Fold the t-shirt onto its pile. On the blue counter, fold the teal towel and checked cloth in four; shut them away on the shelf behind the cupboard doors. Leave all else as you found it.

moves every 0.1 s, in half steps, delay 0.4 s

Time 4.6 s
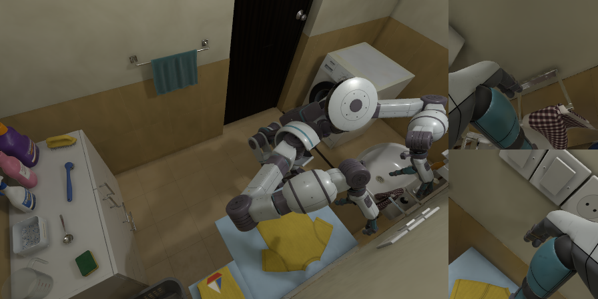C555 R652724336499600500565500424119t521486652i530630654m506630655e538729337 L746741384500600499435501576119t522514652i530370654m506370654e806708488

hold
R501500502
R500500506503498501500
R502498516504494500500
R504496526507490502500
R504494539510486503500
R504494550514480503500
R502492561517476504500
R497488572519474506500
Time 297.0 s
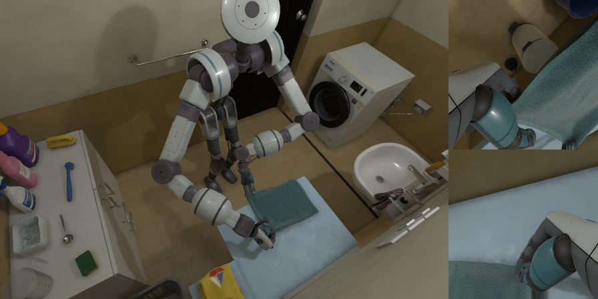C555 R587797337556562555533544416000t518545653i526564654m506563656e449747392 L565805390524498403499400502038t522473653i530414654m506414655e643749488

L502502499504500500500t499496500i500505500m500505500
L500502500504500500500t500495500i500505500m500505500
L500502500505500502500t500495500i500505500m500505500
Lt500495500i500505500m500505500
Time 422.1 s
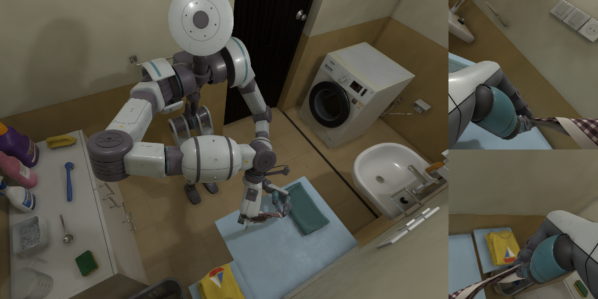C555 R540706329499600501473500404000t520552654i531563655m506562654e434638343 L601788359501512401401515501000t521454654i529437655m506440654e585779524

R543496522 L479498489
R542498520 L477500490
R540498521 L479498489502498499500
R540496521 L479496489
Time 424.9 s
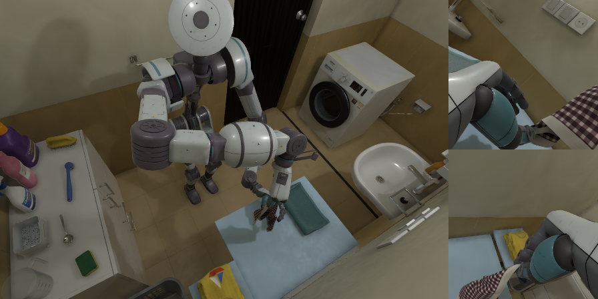C555 R567704343500600500472500404000t520552654i531563655m506562654e462630349 L588787352502513401401515499033t521469653i529415654m506416654e577784516

hold
hold
L499500509
L499498520
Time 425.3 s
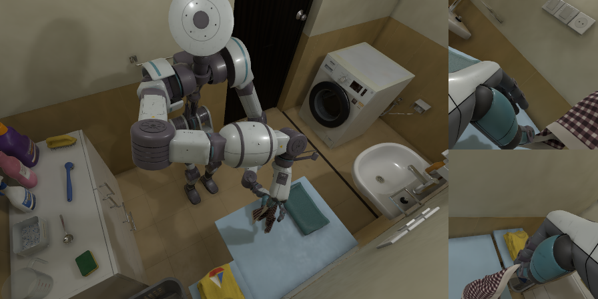C555 R567704343500600500472500404000t520552654i531563655m506562654e462630349 L588787352502513401401515499032t521469653i529416654m506416654e577784516

L498498535
L498496546498500501500e512492543
L495492553
L488484554
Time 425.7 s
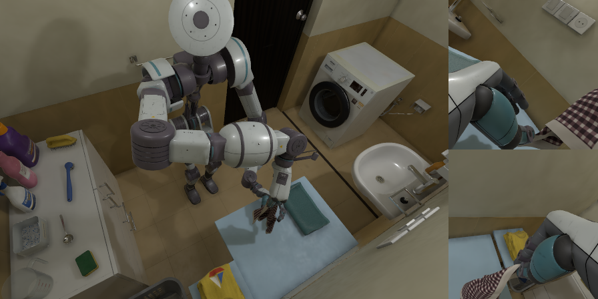C555 R567704343500600500472500404000t520552654i531563655m506562654e462630349 L588787352502513401401515499032t521469653i529416654m506416654e577784517

L481476546
L474468538
L471462530
L470466528
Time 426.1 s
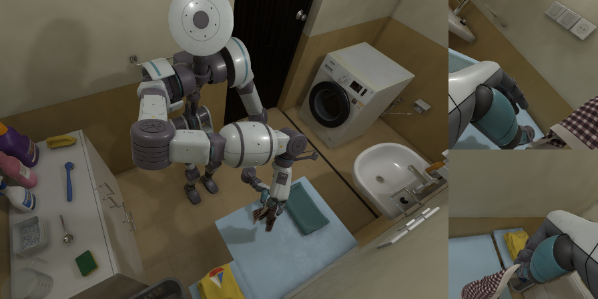C555 R567704343500600500472500404000t520552654i531563655m506562654e462630349 L587786361502512401401515499032t521469653i529416654m506416654e579782525

L477470524
R500500500 L481478518
L489488511
hold
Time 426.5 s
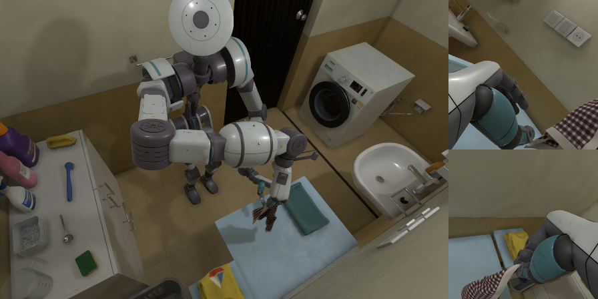C555 R567704343500600500472500404000t520552654i531563655m506562654e462630349 L582780370502512401401515499032t521469653i529416654m506416654e578782532

hold
hold
hold
hold
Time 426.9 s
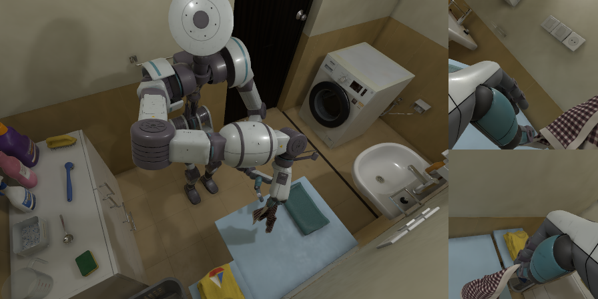C555 R567704343500600500472500404000t520552654i531563655m506562654e462630349 L578775373502512401401515499032t521469653i529416654m506416654e578782535

hold
hold
hold
hold
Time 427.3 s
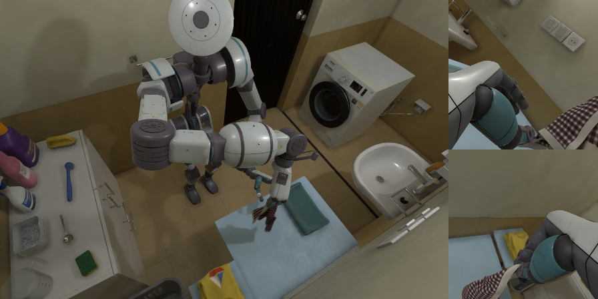C555 R567704343500600500472500404000t520552654i531563655m506562654e462630349 L578775373502512401401515499032t521469653i529416654m506416654e578782536

hold
hold
hold
L496498500500496500500
